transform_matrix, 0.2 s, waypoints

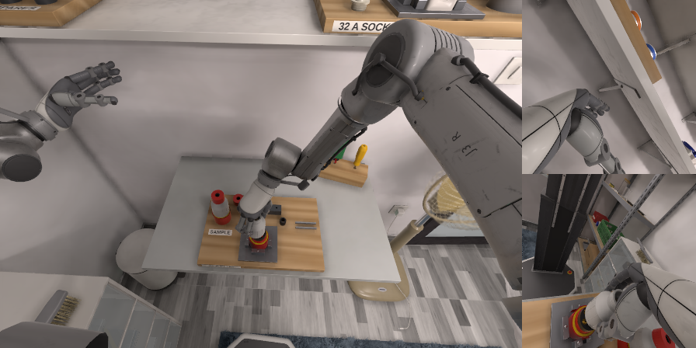R 473 66 170, 1 2 -100, -78 62 0, 51, tips 13 17 134, 26 83 135, 7 84 135, -11 46 60. L 583 400 540, 43 -90 10, -90 -43 -3, 104, tips 9 10 133, 25 -112 135, 7 -113 135, -11 -113 131. Camera 132 16 817, 63 7 -77, 11 -99 0
right matrix: -0.620 -0.784 0.006 0.473 -0.784 0.620 0.015 0.066 -0.016 0.005 -1.000 0.170; gripper: 0.051; thumb: 0.013 0.017 0.134; index: 0.026 0.083 0.135; middle: 0.007 0.084 0.135; ring: -0.011 0.046 0.060
left matrix: -0.072 -0.900 0.430 0.583 0.079 -0.434 -0.897 0.400 0.994 -0.031 0.103 0.540; gripper: 0.104; thumb: 0.009 0.010 0.133; index: 0.025 -0.112 0.135; middle: 0.007 -0.113 0.135; ring: -0.011 -0.113 0.131

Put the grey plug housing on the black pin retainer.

right matrix: -0.161 -0.987 -0.002 0.471 -0.987 0.161 0.000 0.061 0.000 0.002 -1.000 0.168; gripper: 0.036; thumb: 0.014 0.038 0.130; index: 0.025 0.072 0.133; middle: 0.006 0.073 0.132; ring: -0.011 0.046 0.061
left matrix: -0.073 -0.900 0.429 0.584 0.075 -0.434 -0.898 0.396 0.994 -0.033 0.099 0.541
